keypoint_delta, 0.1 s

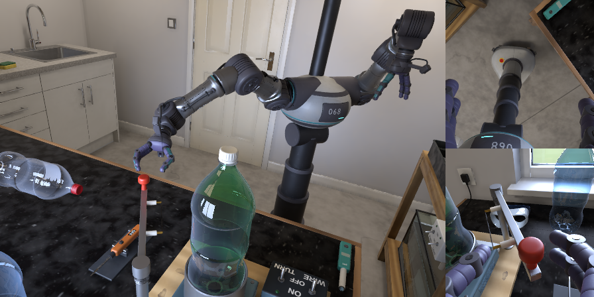R -127 347 569, -10 31 -94, -99 0 10, 43, tips 0 -28 96, 8 27 97, -8 27 96. L 450 199 760, 0 100 0, -93 0 -37, 83, tips 0 50 96, 8 -49 97, -8 -49 97. Camera 615, 4 45 89, 100 -8 0

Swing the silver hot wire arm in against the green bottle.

R491516490500503500491503503t500500500m500500500 L500500500
